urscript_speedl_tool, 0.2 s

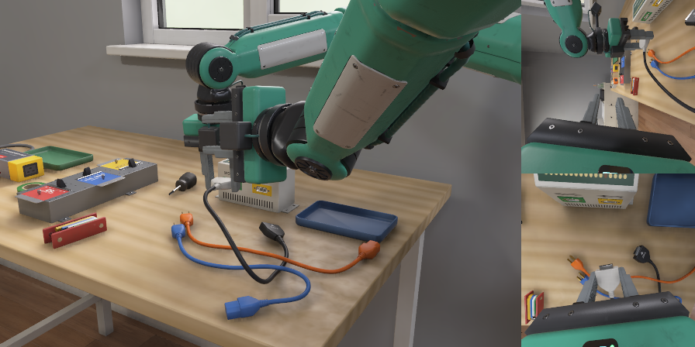R -68 294 865, 6 100 7, 94 -3 -33, 39. L -63 158 664, -64 17 75, 2 98 -21, 30. Camera 392, 0 30 95, 100 0 0

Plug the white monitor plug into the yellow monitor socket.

speedl(in_tool([0.168, 0.020, 0.118, 0.02, 0.11, 0.34]), a=5) # right
rq_move(255) # right
speedl(in_tool([0.001, 0.000, 0.003, 0.00, 0.00, 0.00]), a=5) # left
rq_move(186) # left
